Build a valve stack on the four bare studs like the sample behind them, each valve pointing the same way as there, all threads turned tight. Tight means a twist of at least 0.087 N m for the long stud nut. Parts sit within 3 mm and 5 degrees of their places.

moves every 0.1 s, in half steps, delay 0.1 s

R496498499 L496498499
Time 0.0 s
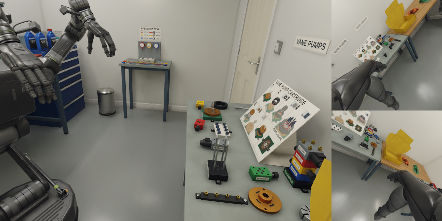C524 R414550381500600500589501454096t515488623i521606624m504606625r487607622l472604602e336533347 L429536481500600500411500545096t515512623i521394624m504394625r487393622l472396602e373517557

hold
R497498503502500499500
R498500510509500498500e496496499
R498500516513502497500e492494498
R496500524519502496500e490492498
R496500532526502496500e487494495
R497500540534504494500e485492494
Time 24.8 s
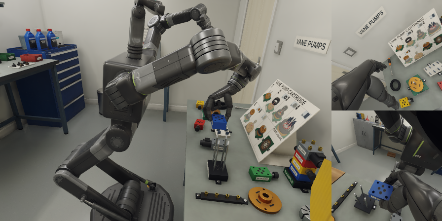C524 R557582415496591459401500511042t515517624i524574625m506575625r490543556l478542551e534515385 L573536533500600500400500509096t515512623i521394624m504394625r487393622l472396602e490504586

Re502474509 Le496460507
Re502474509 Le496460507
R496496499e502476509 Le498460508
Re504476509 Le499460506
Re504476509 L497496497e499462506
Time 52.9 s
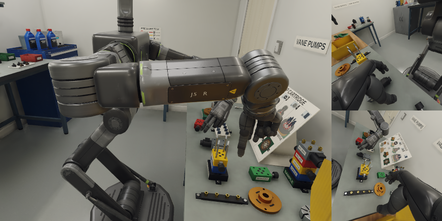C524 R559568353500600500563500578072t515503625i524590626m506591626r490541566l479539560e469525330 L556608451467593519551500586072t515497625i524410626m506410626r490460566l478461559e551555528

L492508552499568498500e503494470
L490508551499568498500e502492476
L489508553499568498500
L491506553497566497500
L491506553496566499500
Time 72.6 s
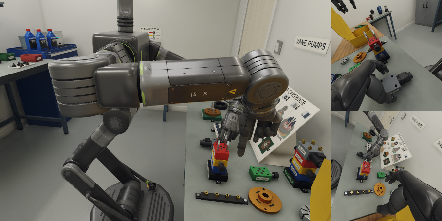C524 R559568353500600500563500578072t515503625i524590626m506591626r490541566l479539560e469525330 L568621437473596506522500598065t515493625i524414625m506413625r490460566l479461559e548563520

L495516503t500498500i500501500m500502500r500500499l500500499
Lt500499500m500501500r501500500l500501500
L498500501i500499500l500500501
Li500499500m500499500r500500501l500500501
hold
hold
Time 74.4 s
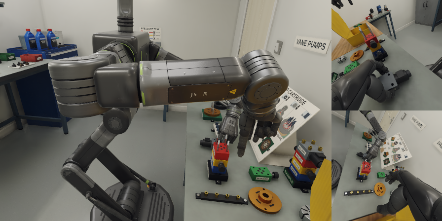C524 R559568353500600500563500578072t515503625i524590626m506591626r490541566l479539560e469525330 L568625437473596506522500598043t515483624i524426625m506426625r490460564l479461558e548564520

Lt503468491i499517496m499516495r500500497l501500497
Lr500500497l501500498
Lr500500497l500500498
hold
Lr500499497l500500498
hold
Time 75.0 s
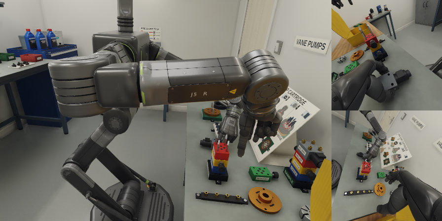C524 R559568353500600500563500578072t515503625i524590626m506591626r490541566l479539560e469525330 L568625437473596506522500598042t515483624i524426625m506426625r490460559l479461554e548564520

Ll500499498
hold
Lr499499499
L498496501
L498486501r499499499l500499499
L497472503
L498444501498498500500
L499416496498490500500i498517496r500498499
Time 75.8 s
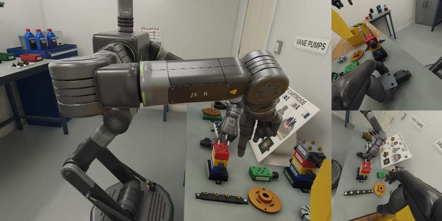C524 R559568353500600500563500578072t515503625i524590626m506591626r490541566l479539560e469525330 L567623437473596507522500598042t515483624i524426625m506426625r490458556l478459551e548563522

L497390485498474500500e519448531
L495386478500456500500e520440538
L494392472500444500500e516438535
L493404470500438500500e514438528
L493412468498436501500e512436517
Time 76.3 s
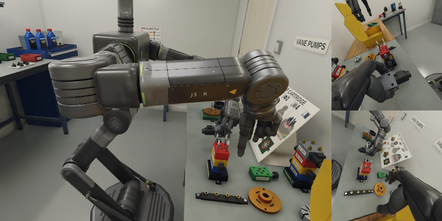C524 R559568353500600500563500578072t515503625i524590626m506591626r490541566l479539560e469525330 L567600432473596498492500600042t515483624i524426625m506426625r490457556l478459551e552550530

L491422467498436501500e513430507
L491430467500436502500
L491440467500436502500
L491448467500436502500
L489456467498434501500
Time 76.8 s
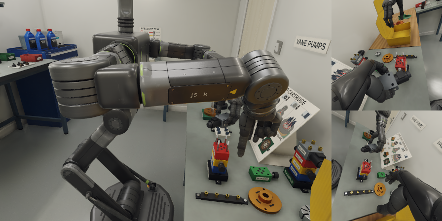C524 R559568353500600500563500578072t515503625i524590626m506591626r490541566l479539560e469526330 L566585423478596485443500582042t515483624i524426625m506426625r490457556l478459551e554535529

L490464465498434501500
L490472465498434501500
L491480467500436500500
L493486468500436500500
L492492471500442500500
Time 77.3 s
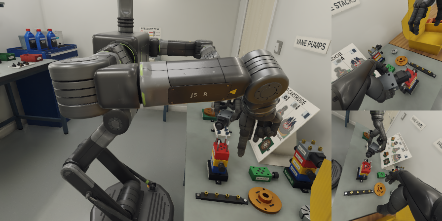C524 R559568353500600500563500578072t515503625i524590626m506591626r490541566l479539560e469526330 L564579414489596475409500542042t515483624i524426625m506426625r490457556l478459551e554531515

L491496475498450500500
L494496484498466500500
L496496491498478500500
L498494500500490500500
L498494501500496500500
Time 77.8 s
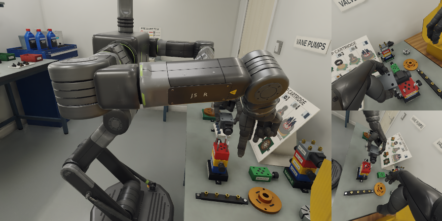C524 R559568353500600500563500578072t515503625i524590626m506591626r490541566l479539560e469526330 L563580409497596472401501512042t515483624i524426625m506426625r490457556l478459551e552532504

Lt505468491i498517496
L497492503
hold
hold
hold
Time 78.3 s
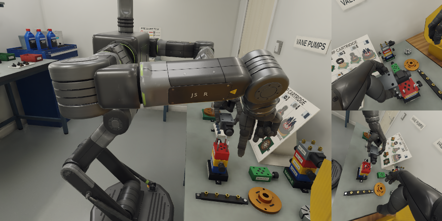C524 R559568353500600500563500578072t515503625i524590626m506591626r490541566l479539560e469526330 L563580409498596472401501511042t516483624i523426625m506426625r490457556l478459551e552532504

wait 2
L496492493
L491492479498500501500e493498476
L485494461496502501500e489500460
L479496450494502501500e485502449
L478498443494502501500e482506444
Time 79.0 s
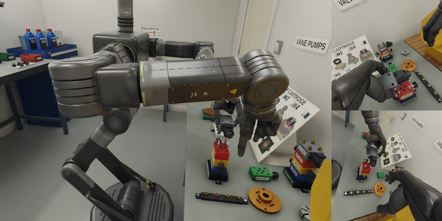C524 R559568353500600500563500578072t515503625i524590626m506591626r490541566l479539560e469525330 L561580402497596471401500512042t516483624i523426625m506426625r490457556l478459551e551532498

L480498446494500501500t503468491e481508448
L486502464494500501500e486508464
L491510486
L498512501
L499508504e497522495
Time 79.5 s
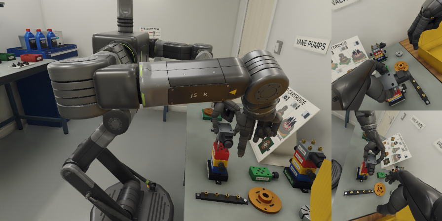C524 R559568353500600500563500578072t515503625i524590626m506591626r490541566l479539560e469525330 L559584394496595468401500512042t516483624i523426625m506426625r490457556l478459551e548535492

L499504504e497526495
L497502503e497528497
Le497514495
hold
hold
